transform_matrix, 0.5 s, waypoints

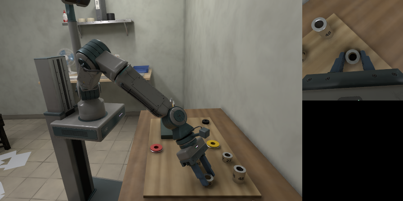R 677 -323 891, 52 -28 -81, -46 -89 0, 39. Camera 624 -803 1328, -24 91 -33, 97 24 -5
matrix: 0.714 -0.465 0.524 0.677 -0.373 -0.885 -0.277 -0.323 0.593 0.002 -0.805 0.891; gripper: 0.039

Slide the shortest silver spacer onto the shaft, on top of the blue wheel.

matrix: 0.721 -0.467 0.511 0.677 -0.377 -0.884 -0.275 -0.321 0.581 0.006 -0.814 0.906; gripper: 0.025
